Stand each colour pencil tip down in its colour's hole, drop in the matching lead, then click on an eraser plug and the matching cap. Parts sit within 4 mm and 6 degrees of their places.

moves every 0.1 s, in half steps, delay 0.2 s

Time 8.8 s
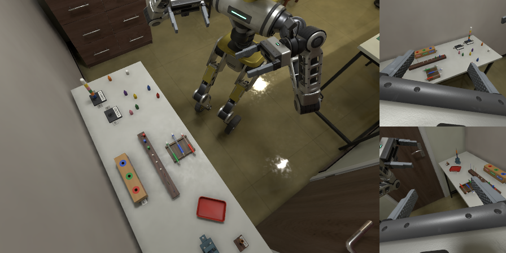C564 R507614403528529408404503472110e458655482 L546612358407531478488530595110e628658352

hold
R500494500 L500494500
R500480500e499480498 L500480500e499480498
R500464500e500464500 L500464500e500464500
R500454500e500454500 L500454500e500454500
R500454500e499454498 L500452500e499452498
R500458500e500458500 L500458500e500458500
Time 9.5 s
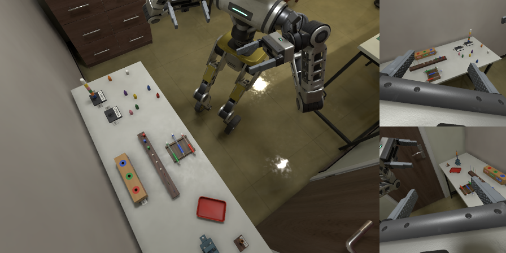C564 R507607403528529408404503472110e458648482 L546605358407531478488530595110e628651352

R500472500e503470505 L500472500e504472507
hold
R500498500
hold
hold
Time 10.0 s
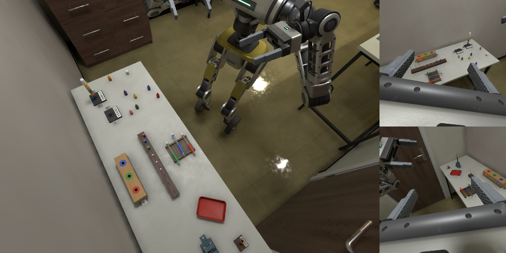C564 R507601403528529408404503472110e458642482 L546599358407531478488530595110e628645352

hold
B500500501
R500500500 B503500507
B507500517
B512500528
B517501537
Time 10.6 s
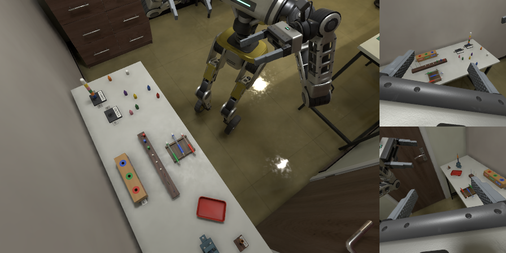C564 R508601401530529409405503470110e457642478 L548599356408531476486530594110e630645352

R501500497 L502500499 B521501547
B524501555
B527501563
B530502569
B532502574
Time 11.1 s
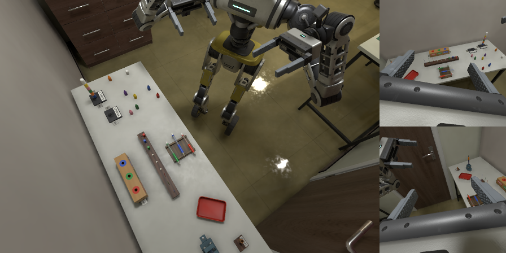C564 R514601377548529417413503450110e449642447 L563599342415531457466530589110e642645355

B533503578
R502500500 L502500500 B534503580
B535503580
B535502579
B533502578
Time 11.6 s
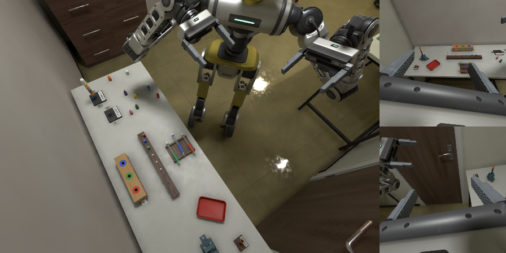C564 R530601349568529433429503429110e449642395 L586599329429531437444530577110e661645363

B532502574
B530502569
B527502563
B523502556
B520501547
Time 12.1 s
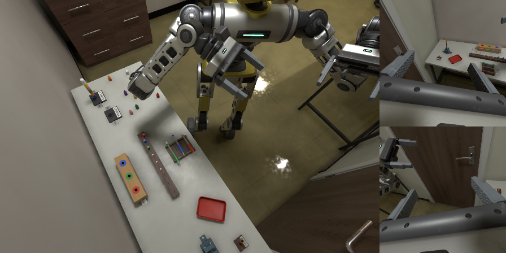C564 R555601325585529456453503412110e463642350 L614599322450531419424530558110e675645376

R497500501 L497500501 B516500537
B512500527
B508500517
L500498500
B506500493
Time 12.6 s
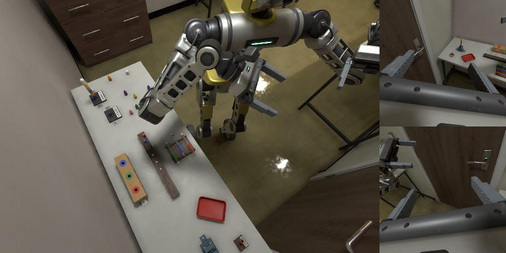C564 R565601319589529465462503407110e473642330 L625599322459531414418530549110e680645382

R497500501 B515500478
R497500497 B527499463
L498502493 B536498449
B544498439
L496500499 B549497432
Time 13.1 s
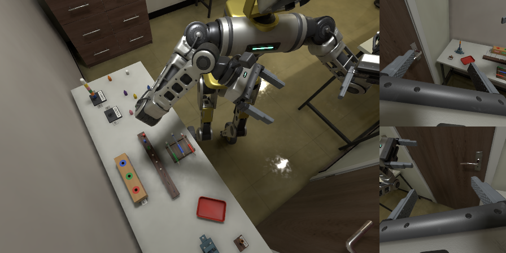C564 R557601309585529456453503412110e467642329 L617599306451531418424530557110e678645361

B551497429
R498502500 B550497430
R498500502 B546497434
B541497442
B533498453
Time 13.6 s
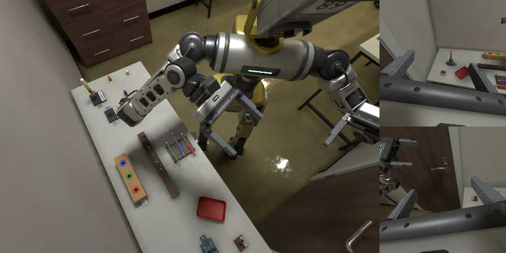C564 R531601285570529434431503428110e451642330 L587599266430531435443530576110e663645306

B523499467
B512500482
R504498504 L504498504 B503500491
B499500486
B499500472
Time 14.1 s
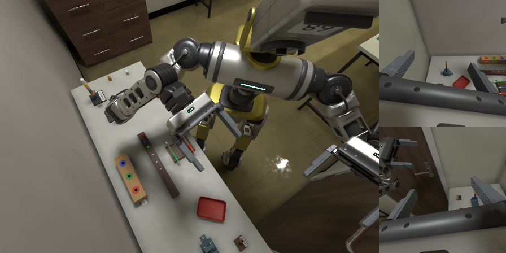C564 R521601280563529428425503434110e444642332 L576599255425531442450530581110e653645284

B500500456
B501500443
R498500500 L498500500 B501500434
B500500430
B500500429
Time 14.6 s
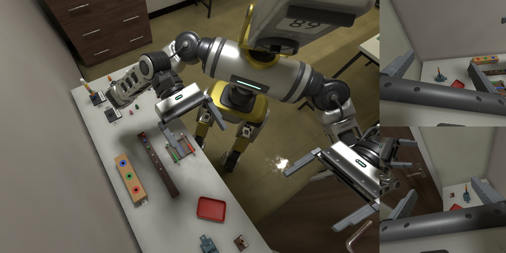C564 R506601289548529417413503451110e441642352 L554599254415531458466530589110e638645270

B500500431
B500500437
B500500447
B500500460
B500500474
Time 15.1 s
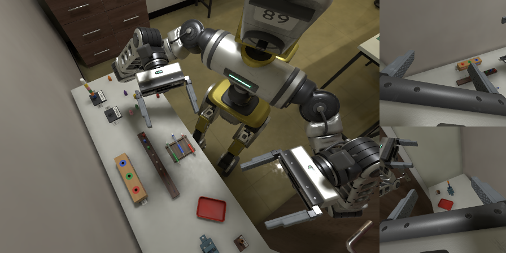C564 R491601303529529409405503470110e442642381 L531599258408531477486530594110e613645254

L502500499
R502500499 L503500498
hold
hold
hold
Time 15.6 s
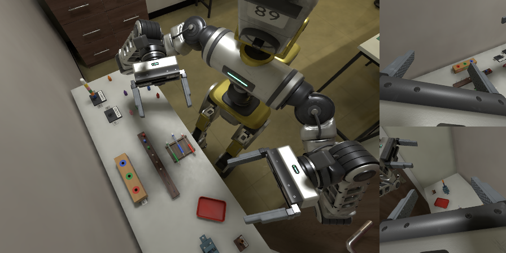C564 R489601306525529408403503475110e443642387 L527599259407531481491530595110e609645252

E498500
E481504
E454510
E429516
E420518
E435515
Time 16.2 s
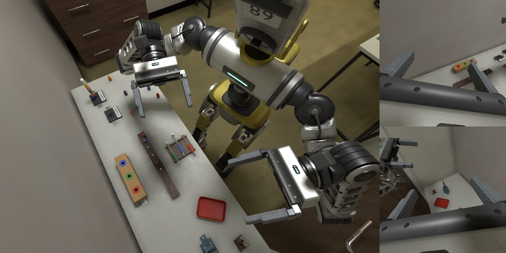C564 R489601306525529408403503475110e443642387 L527599260407531481491530595110e609645252

hold
hold
hold
hold
hold
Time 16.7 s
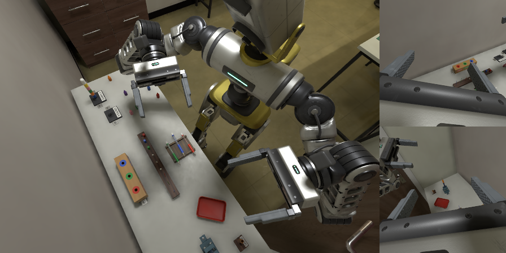C564 R489601306525529408403503475110e443642387 L527599260407531481491530595110e609645252

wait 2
R498516506508496503500
R493538512515490507500
R485566519518488509500
R481588525518488509500
R480600530518488509500
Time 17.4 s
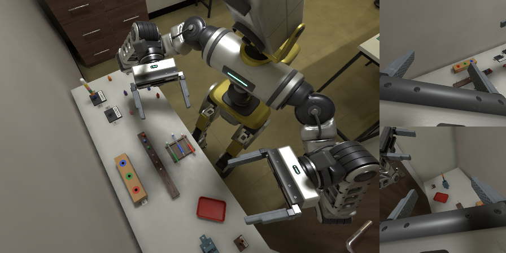C564 R487608308529538412405501470110e444644392 L527599259407531481491530595110e609645252

R478604531518488509500
R477606533518488509500
R477606533517488511500e540524573
R477606533518488509500e538518562
R476606532518490509500
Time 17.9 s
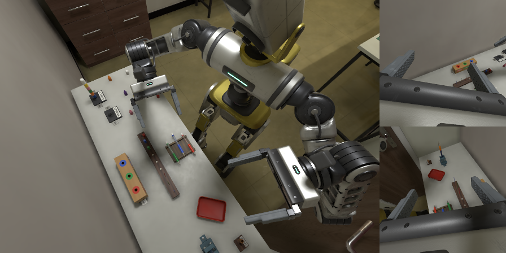C564 R482636317534554423409499459110e453652414 L527599260407531481491530595110e609645252

R476604532520490510500
R478596531520488510500
R483572525518488509500
R489548517517490508500
R494524508511494506500
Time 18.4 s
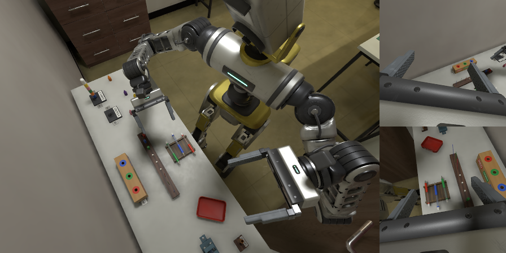C564 R476663325537570439414500448110e459652425 L527599260407531481491530595110e609645252

R498506503
R499500502502500501500
hold
R501502498500500500460
R506514495500500500460
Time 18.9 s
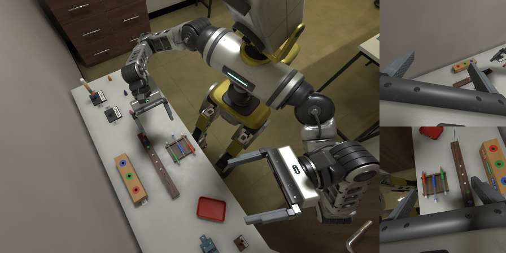C564 R475665326536573442415500447110e458651425 L527599260407531481491530595110e609645252

R513532487500500500460
R521560476500500500460
R529582469500500500460
R533592467500500500460
R532590469e539548479
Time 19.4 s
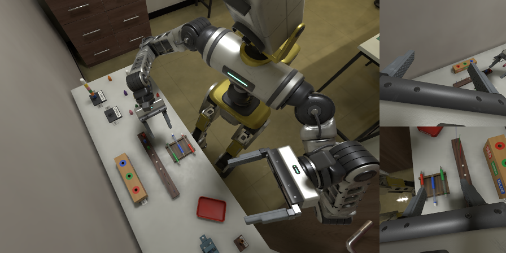C564 R479677321537573443415500447070e462658422 L527599260407531481491530595110e609645252

R525570477500500500484e533538483
R518546483
R506522492
R501506498
hold
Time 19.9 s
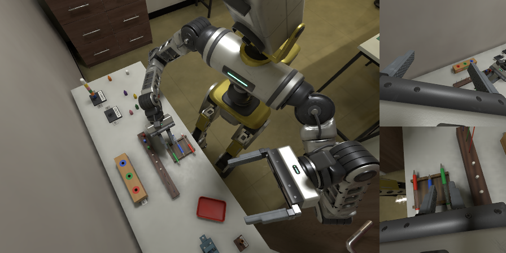C564 R485693316537573442416500446026e469666418 L527599260407531481491530595110e609645252

hold
R500512500
R500528500
R501542498502500501500
R501548498
R500542500
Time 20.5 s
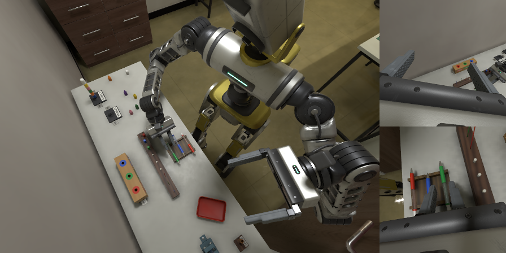C564 R485700315536574443416500446026e470667418 L527599260407531481491530595110e609645252

R499530502
R500516500
R500506500
hold
R498500499500500500474
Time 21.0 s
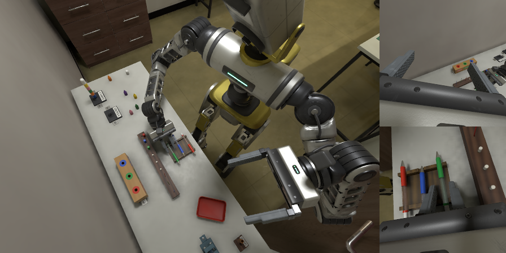C564 R485705316536574443416500446026e472668419 L527599260407531481491530595110e609645252

hold
hold
hold
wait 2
R500484500
R500466500499496504500
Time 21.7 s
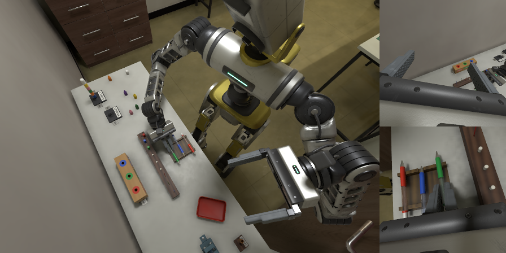C564 R485705315536574443416500446009e472668419 L527599260407531481491530595110e609645252

R494448498498480519500
R488438496497464533500
R482436494498456542500
R480436490498454542500
R475438483498452542500
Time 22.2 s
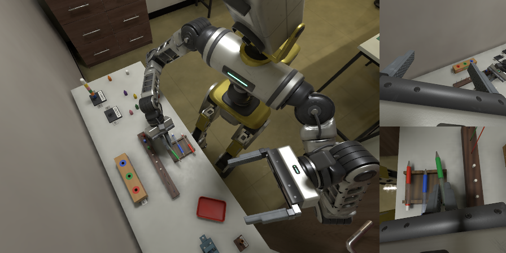C564 R483692315532580449431482429009e463664413 L527599260407531481491530595110e609645252

R469440478498452542500
R462446474498454542500
R457452467498454542500
R452462461498454542500e474472435
R449470455497454543500
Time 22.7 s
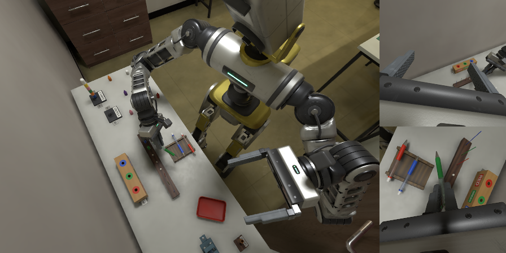C564 R474676308518590459479463409009e451655396 L527599260407531481491530595110e609645252

R447478454497454543500
R444484452497454543500
R443490449497454540500
R445494447497454540500
R443496449497454543500
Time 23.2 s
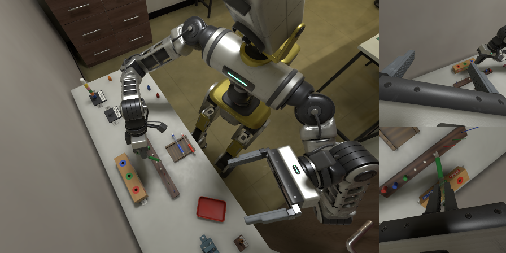C564 R459671296499592461534464413009e446647382 L527599260407531481491530595110e609645252

R443496449497454543500
R445498447497454543500
R447504451497454543500
R461516465496454542500
R477522480497456540500e500506513
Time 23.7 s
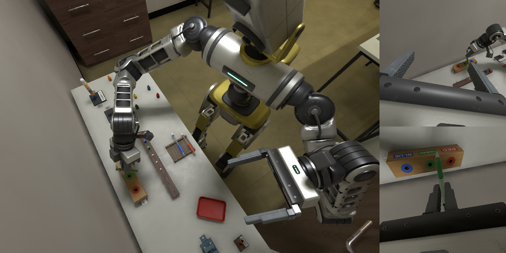C564 R443671281480586454580488442009e444641375 L527599259407531481491530595110e609645252

R492516494499472524500
R498506499
hold
R500502500500500500500
R502502501
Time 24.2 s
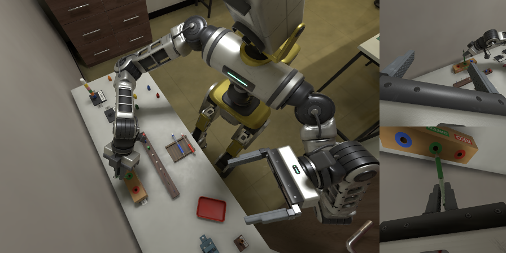C564 R441674279475583449590500456009e444642377 L527599260407531481491530595110e609645252

R502512504
R502524507
R502528507
R502524507
R502518504497500500500
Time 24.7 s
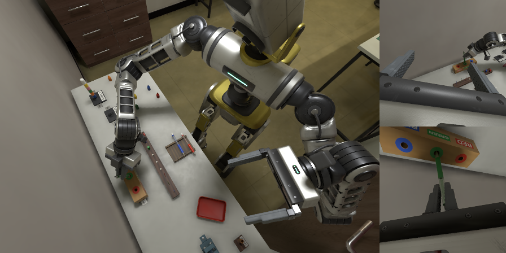C564 R442678280475583449590500456009e445643379 L527599260407531481491530595110e609645252

R502514504493500502500
R503510510484500508500
R505506514475500513500
R507510513475500513500
R505514509480500510500
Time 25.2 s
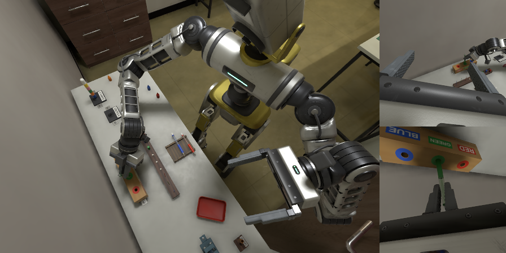C564 R442682282471575440590500456009e445647386 L527599260407531481491530595110e609645252

R504520505
R500522503496500502500
R500520500
R500514500
hold
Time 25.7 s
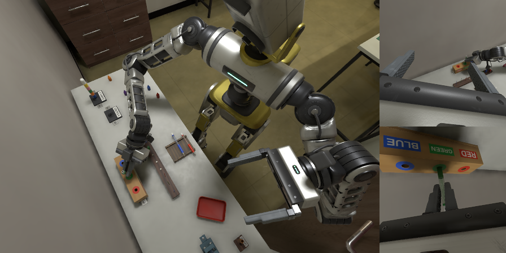C564 R443687284468567433590500456009e448650391 L527599260407531481491530595110e609645252

hold
hold
R500500500500500500517
hold
hold
hold
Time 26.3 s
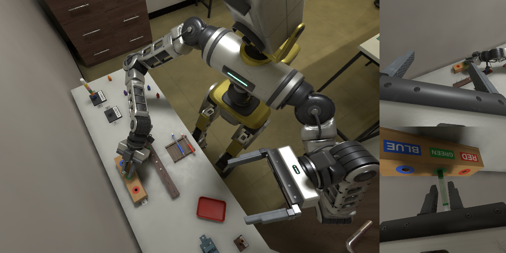C564 R443687284468567433590500456026e448651391 L527599260407531481491530595110e609645252

hold
hold
hold
R506488512
R512476524501502498500
R518468536502508491500
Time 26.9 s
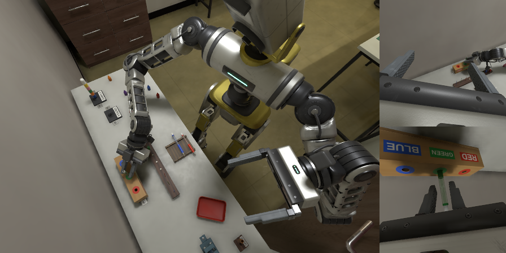C564 R444686285468567434590500456026e447650392 L527599259407531481491530595110e609645252

R521466541502516481500
R523470545502528468500
R526476545500538457500
R531484544501542453500
R537492544501542453500
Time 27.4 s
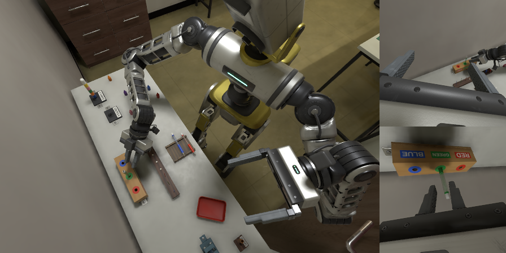C564 R449679295470573439580485442026e446648397 L527599260407531481491530595110e609645252

R540498540501540453500
R542506540501540453500e515520514
R545512537503542454500
R548516532502542451500
R548518527502542451500
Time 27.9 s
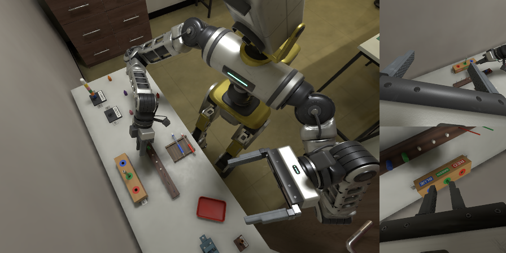C564 R459678306484584449540458418026e449652401 L527599260407531481491530595110e609645252

R549522525501542453500
R549524525501542453500
R549524522501540453500
R549524522501540453500
R549524522501542453500
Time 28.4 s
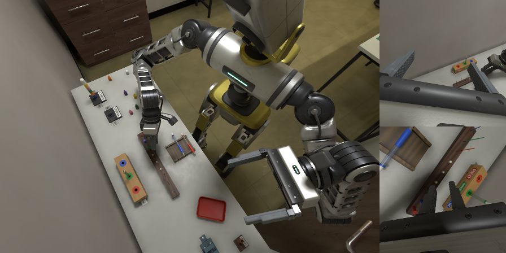C564 R474684314505588453480455413026e455658407 L527599260407531481491530595110e609645252

R547522521503542454500
R547522521502542451500
R548522519501542453500
R547522521501542453500e549518548
R541518516501540453500e550516546
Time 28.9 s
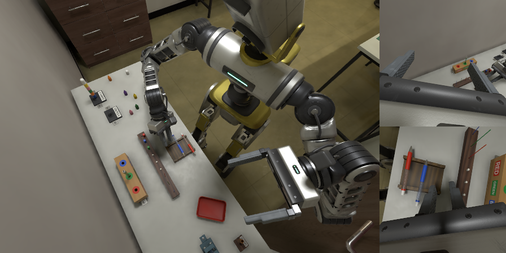C564 R487690320524582448432476430026e464663418 L527599259407531481491530595110e609645252

R531514512501538456500
R517508508501524473500
hold
R500500500
hold
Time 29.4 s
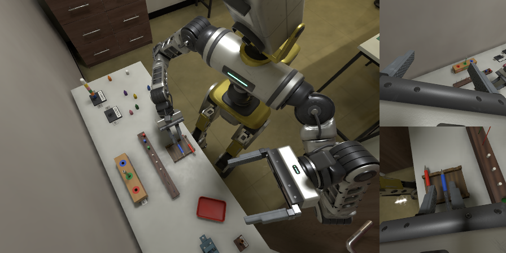C564 R493693323533573441413500451026e473665426 L527599260407531481491530595110e609645252

R500502500
R500512500
R500526500
R498540499
R498548499
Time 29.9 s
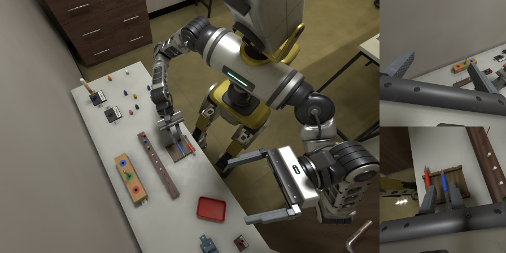C564 R493695322533574441413500451026e474665426 L527599260407531481491530595110e609645252

R500542500
R500530500
R500516500
R500506500
R500502500
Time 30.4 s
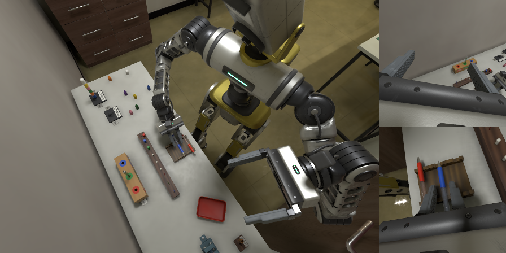C564 R493705322533574441413500451026e476666427 L527599260407531481491530595110e609645252

hold
R500500500500500500474
hold
hold
hold
